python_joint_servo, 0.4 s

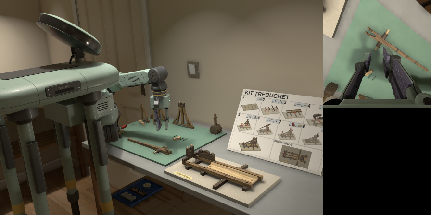R joints -59 105 59 134 57 100 65, 503 -65 955, 0 0 -100, -54 84 0, 26. Torso joints 588. Base. Camera -460 -1110 1454, 65 71 -28, 71 -69 -8
arm.servo_j([-1.035, 1.835, 1.025, 2.343, 0.993, 1.744, 1.132])
arm.gripper.move(0.026)
torso.move(0.588)
base.move(0.000, 0.000, 0.000)

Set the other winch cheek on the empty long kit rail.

arm.servo_j([-1.431, 1.831, 1.053, 2.359, 1.015, 1.727, 1.198])
